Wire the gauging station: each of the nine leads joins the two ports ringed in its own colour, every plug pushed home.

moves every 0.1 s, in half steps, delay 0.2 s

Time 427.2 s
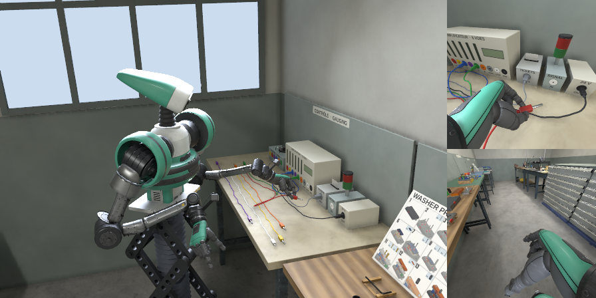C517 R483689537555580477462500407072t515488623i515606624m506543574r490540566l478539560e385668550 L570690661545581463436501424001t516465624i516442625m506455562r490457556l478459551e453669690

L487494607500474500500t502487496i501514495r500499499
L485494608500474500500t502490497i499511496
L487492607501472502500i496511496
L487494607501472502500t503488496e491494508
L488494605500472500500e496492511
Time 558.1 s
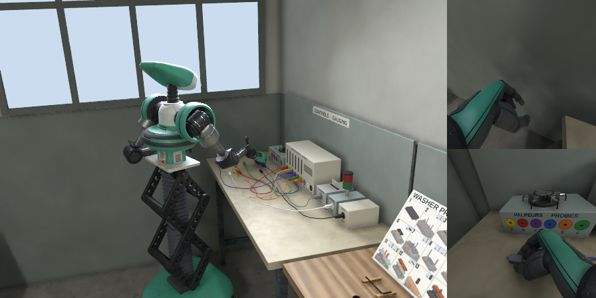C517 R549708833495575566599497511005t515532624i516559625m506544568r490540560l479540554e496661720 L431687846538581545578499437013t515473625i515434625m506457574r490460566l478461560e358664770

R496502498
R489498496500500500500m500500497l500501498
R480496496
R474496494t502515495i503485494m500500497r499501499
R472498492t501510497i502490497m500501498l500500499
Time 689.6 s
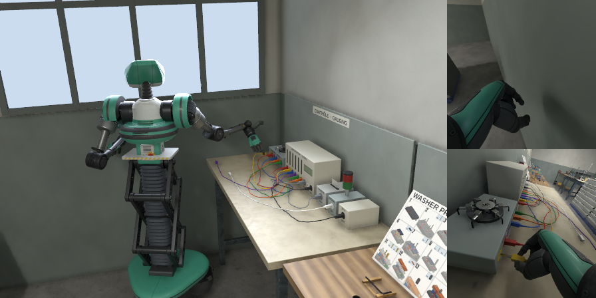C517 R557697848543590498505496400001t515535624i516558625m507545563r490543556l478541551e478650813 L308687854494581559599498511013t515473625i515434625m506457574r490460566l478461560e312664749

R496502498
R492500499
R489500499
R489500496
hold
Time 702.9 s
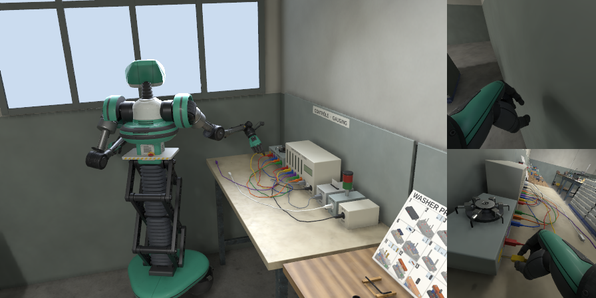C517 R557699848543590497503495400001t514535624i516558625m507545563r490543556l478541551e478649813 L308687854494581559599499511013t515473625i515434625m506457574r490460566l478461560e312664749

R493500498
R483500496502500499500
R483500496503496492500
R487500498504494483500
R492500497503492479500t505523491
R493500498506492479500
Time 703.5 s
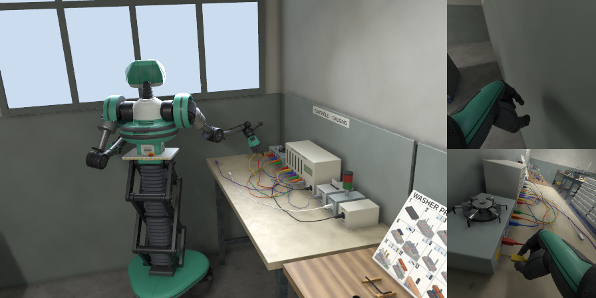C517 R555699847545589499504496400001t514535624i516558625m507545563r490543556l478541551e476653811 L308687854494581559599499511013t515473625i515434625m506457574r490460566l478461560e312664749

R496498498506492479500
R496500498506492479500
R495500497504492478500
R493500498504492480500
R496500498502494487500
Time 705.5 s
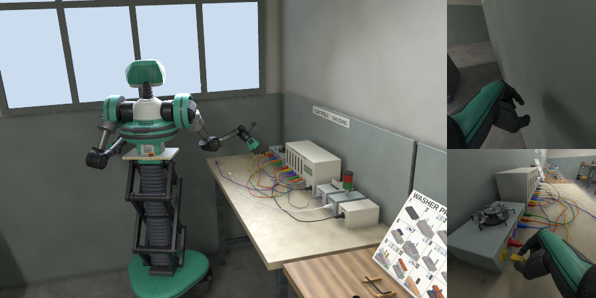C517 R558698848561578512521499402001t515535624i516557625m507545563r490543556l478541551e470663801 L308687854494581559599499511013t515473625i515434625m506457574r490460566l478461560e312664749

R510500502
R513500502
R513500502
R511500504
R507500502
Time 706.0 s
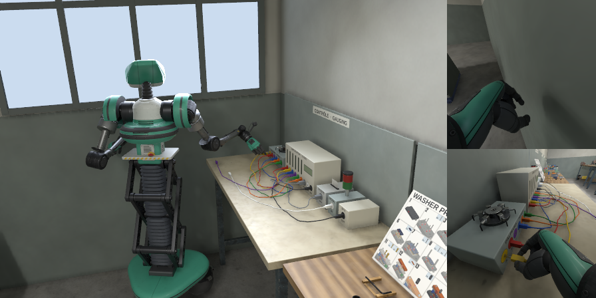C517 R559698848561578512521499402001t515535624i516557625m507545563r490543556l478541551e471662801 L308687854494581559599499511013t515473625i515434625m506457574r490460566l478461560e312664749

hold
hold
R505500503503504500500t505528488i506471485
R508500506506508500500t507541477i509459473
R513500509508512501500t508543474i510458470
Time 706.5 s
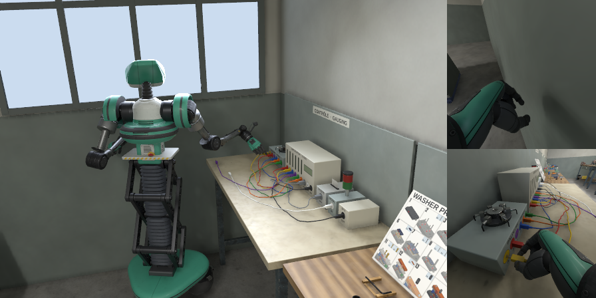C517 R560698848561578512521499402001t514535624i516557625m507545563r490543556l478541551e472661802 L308687854494581559599499511013t515473625i515434625m506457574r490460566l478461560e312664749

R516500510510512502500t508544474i510457470
R517500507508508501500i511456469
Rt509539477i511453468
hold
Rt510537478i512451466
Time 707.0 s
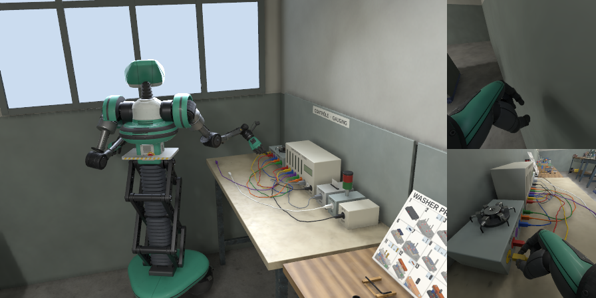C517 R561698849561578512512506401000t513540622i515561625m507545563r490543556l478541551e474658806 L308688854495581559599498511013t515473625i515434625m506457574r490460566l478461560e312664749

hold
R514500507503502500500
R515498508
R514498507
hold
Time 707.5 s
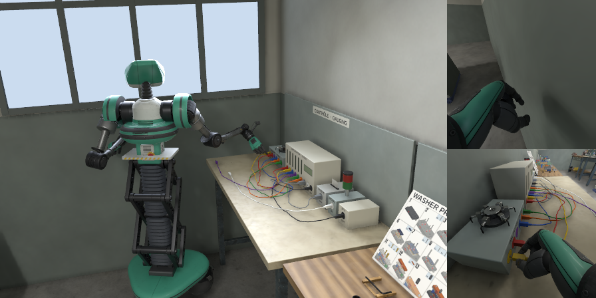C517 R562698850561578512511507401000t514540622i515562625m507545563r490543556l478541551e474657807 L308688854494581559599498511013t515473625i515434625m506457574r490460566l478461560e312664749

R508500503
hold
R508500503
R514498507502500499500
R516498510
R515498508t509535479
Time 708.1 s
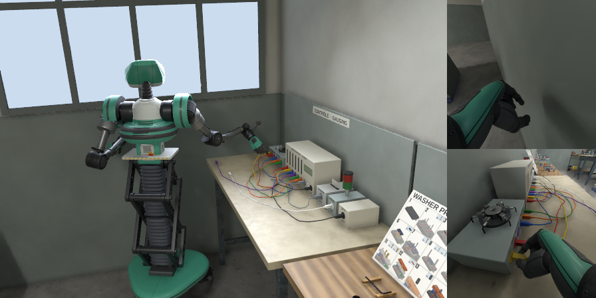C517 R563698850561578512511507401000t514541622i515562625m507545563r490543556l478541551e475656808 L308687854494581559599498511013t515473625i515434625m506457574r490460566l478461560e312664749

R512498505502500499500
Rt510533480i513448465
hold
Rt507526487i509458478
R510500502t502509497i502484496
R507500499t500499500i500501500
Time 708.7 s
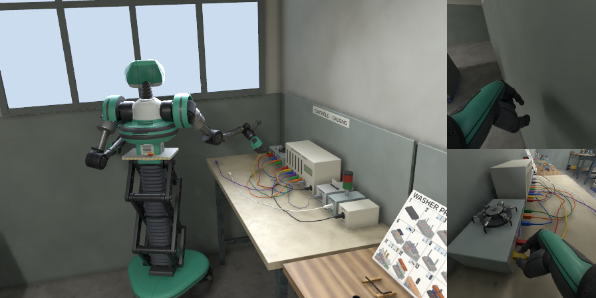C517 R564698851561579512510507401000t513542622i515564626m507545563r490543556l478541551e476655808 L308687854494581559599498511013t515473625i515434625m506457574r490460566l478461560e312664749

R506500498i500502500
R503502495t501499499i500502499
R499502493t501499500i500502500
R495500491t502494500i500504500m500500502r500499501l500499501
R488492492t502490501i500502500m500499506r500500503l501498503
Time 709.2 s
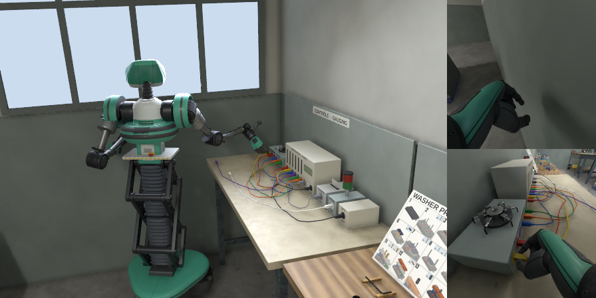C517 R564698850561578512510508401003t513537622i515566625m507545563r490543556l478541551e475657807 L309687855494581559599499511013t515473625i515434625m506457574r490460566l478461560e312664749

R478484493t502490501i500499500r500498506l501498505
R465474493m499500506r500499503
R451466492t501498501r500497504
R437460491m500501503r500498503l500500502
R431460491m500500502r500499503
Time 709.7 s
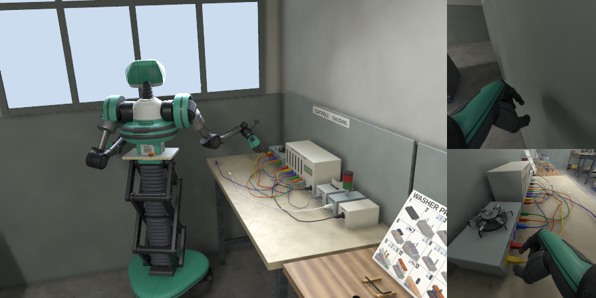C517 R557693848561578513510508401014t515526624i515567626m506544571r490541562l479539556e470662804 L309687854494581559599499511013t515473625i515434625m506457574r490460566l478461560e312664749

R435464492t500501500m500500502r500500502l500500502
R442470494m500500502e477516486
R452476497m500500502r500501502l501500502
R465482496498502501500
R480490499
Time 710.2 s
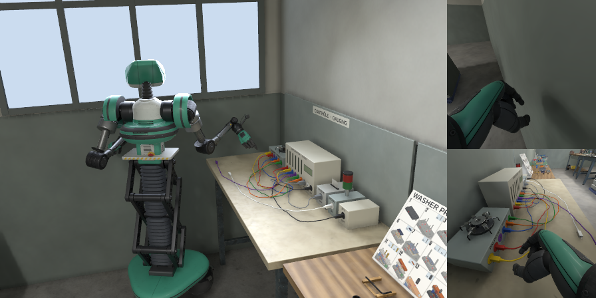C517 R541684846561578513510508401013t515527624i515567626m506544574r490540565l479539559e462667799 L308687854494581559599499511013t515473625i515434625m506457574r490460566l478461560e312664749

hold
hold
hold
hold
B499500500
R499498498 B492497500
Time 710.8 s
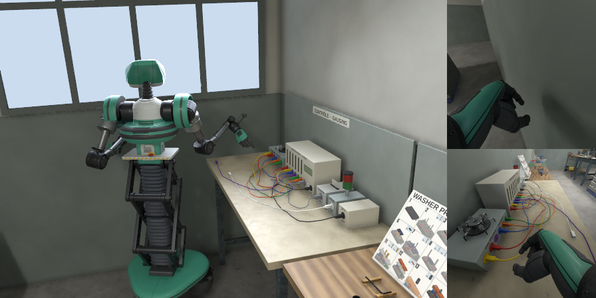C517 R539683846561578512509507401013t515527624i515567626m506544574r490540566l479539560e461667799 L308687854494581559599499511013t515473625i515434625m506457574r490460566l478461560e312664749

B481492500
B472488501
B472489501
B480493500
hold
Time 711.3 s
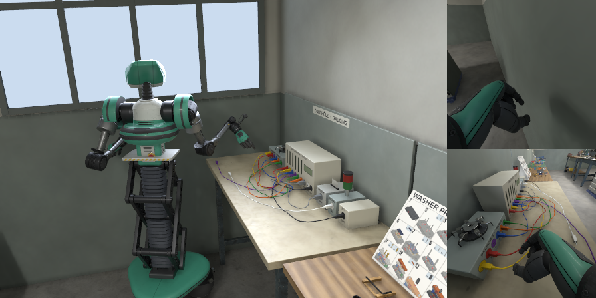C517 R541683836561578512509507401013t515527624i515567626m506544574r490540566l479539560e463667789 L311687844494581559599499512013t515473625i515434625m506457574r490460566l478461560e314664739

hold
hold
hold
hold
hold
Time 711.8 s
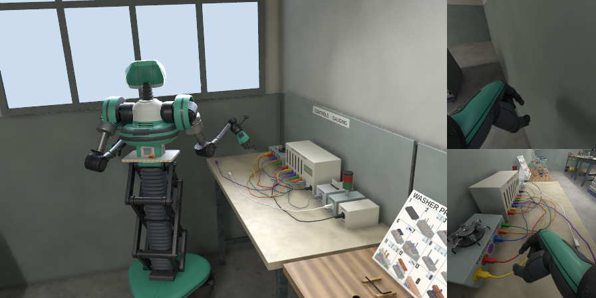C517 R541683835561578511510507401013t515527624i515567626m506544574r490540566l479539560e463668787 L311688844494581559599499512013t515473625i515434625m506457574r490460566l478461560e314664737

hold
hold
hold
hold
R483502499500496500500t500499500i500500499
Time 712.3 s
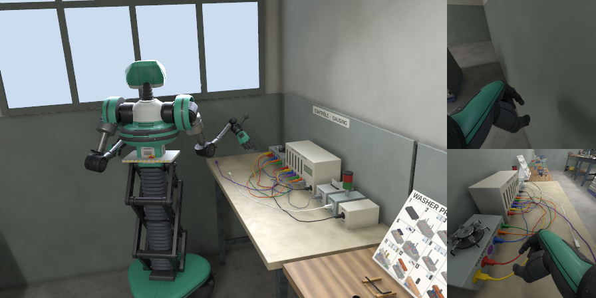C517 R541683834561578512509507401013t515527624i515567626m506544574r490540566l479539560e464668787 L311688843494581559599499512013t515473625i515434625m506457574r490460566l478461560e315664737

R466504498500490500500
R452506497499478498500i500501500
R448506498497466500500
R449506496497460500500
R452506497499460498500
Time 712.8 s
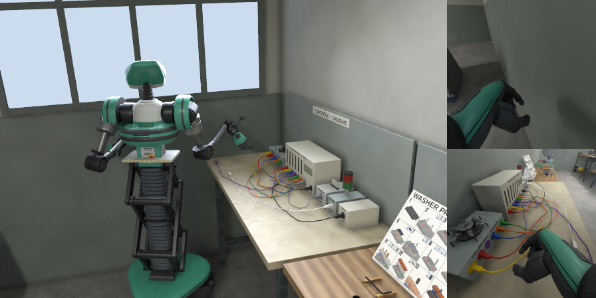C517 R533684834559578520524506403014t515526624i515567625m506544574r490540566l479539560e458672780 L311687842494581559599499512013t515473625i515434625m506457574r490460566l478461560e315664737

R455506497499462498500
R453506498497462500500e485514434
R453506498497460500500
R455506500499460498500
R455506500499462498500e499502432
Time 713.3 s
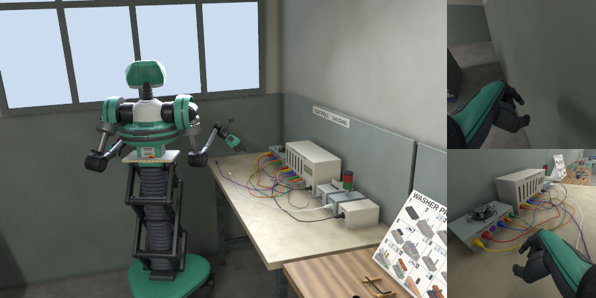C517 R521686834550579536553504415014t515526624i515568625m506544574r490540566l479539560e453676766 L311687842494581559599499512013t515473625i515434625m506457574r490460566l478461560e315664737

R456506498499462498500e528496425
R456506498497460500500e551488421
R455508497497460500500e545484427
R455508497497460500500e528484434
R455508500497460500500e510484441
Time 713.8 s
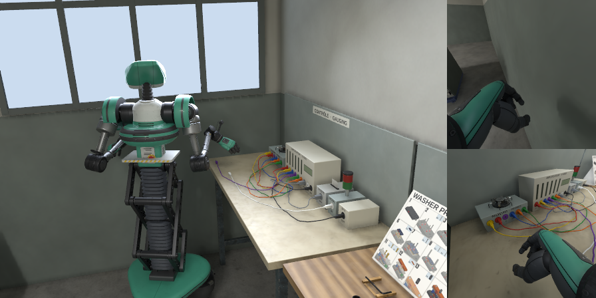C517 R508687834534579551581502442014t515526624i515568625m506544574r490540566l479539560e459675744 L311687842494581559599499512013t515473625i515434625m506457574r490460566l478461560e315664737

R456504501497460500500e498486446
R456504501499460498500
R456506498499460498500
R457506500499462498500
R459508501497462500500
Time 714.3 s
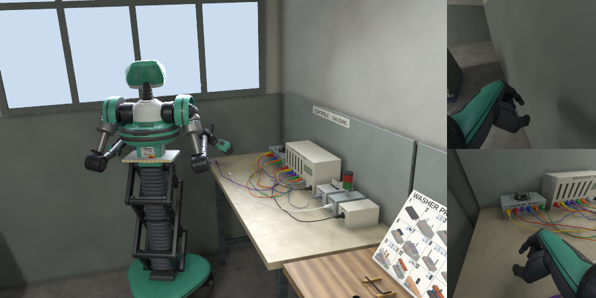C517 R495689834516580558597500474014t515526624i515568625m506544574r490540566l479539560e461670730 L311687842494581559599499512013t515473625i515434625m506457574r490460566l478461560e315664737

R457510503497460500500
R456514504499460498500e534470463
R456520507500462500500
R458532510498472501500
R462542514498484501500
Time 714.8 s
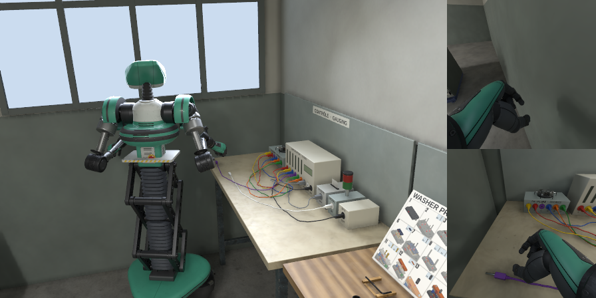C517 R484692835498581558600498505014t515526624i515568625m506544574r490540566l479539560e466665722 L311687842494581559599499512013t515473625i515434625m506457574r490460566l478461560e315664737

R476540515500494500500
R491532513
R498518507
hold
hold
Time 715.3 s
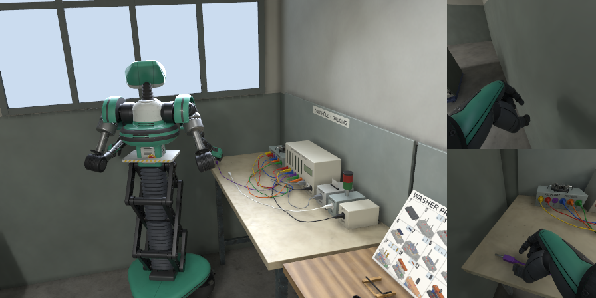C517 R478701838492582557599499516014t515526624i515568625m506544574r490540566l479539560e466665722 L311687842494581559599499512013t515473625i515434625m506457574r490460566l478461560e315664737

hold
hold
R502508511
R502516524e505512524
R502524533500502500500e502516533
R503528531
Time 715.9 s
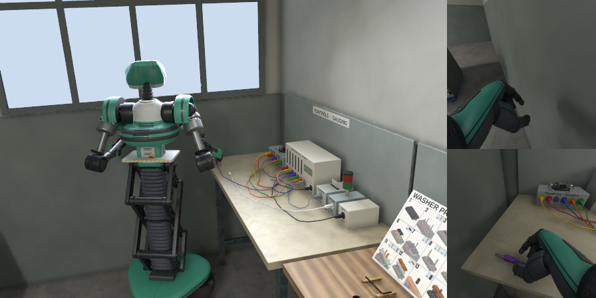C517 R478703841492582557599499516014t515526624i515568625m506544574r490540566l479539560e466666724 L311687842494581559599499512013t515473625i515434625m506457574r490460566l478461560e315664737

R501526523
R498520513
hold
hold
hold
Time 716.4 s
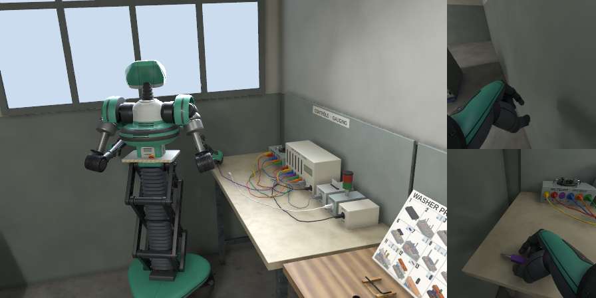C517 R478709846492582557599499515014t515526624i515568625m506544574r490540566l479539560e465669729 L311687842494581559599499512013t515473625i515434625m506457574r490460566l478461560e315664737

R500500500
Rt500502500i500497500
Rt500505500i500495500
Ri500495500
Rt500504500i500495500
Rt500504500i501494500
Ri501494500
